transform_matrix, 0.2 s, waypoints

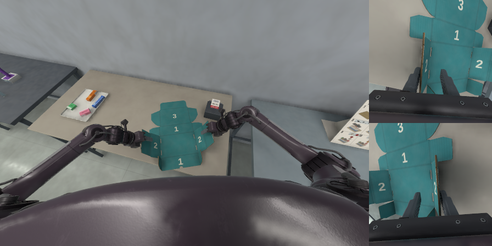R 453 -151 120, 15 47 -87, 9 -88 -46, 40. L 419 201 120, 24 -43 -87, 8 -88 46, 40. Base. Camera 120 -3 790, 52 -3 -85, -5 -100 0
right matrix: 0.985 0.089 0.150 0.453 0.007 -0.881 0.473 -0.151 0.174 -0.464 -0.868 0.120; gripper: 0.040
left matrix: 0.966 0.084 0.244 0.419 0.185 -0.883 -0.431 0.201 0.180 0.462 -0.869 0.120; gripper: 0.040
base: 0.000 0.000 0.000

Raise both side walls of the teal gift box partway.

right matrix: 0.982 0.091 0.168 0.500 0.012 -0.908 0.418 -0.181 0.191 -0.409 -0.893 0.107
left matrix: 0.964 0.092 0.249 0.458 0.184 -0.908 -0.376 0.239 0.192 0.408 -0.893 0.107
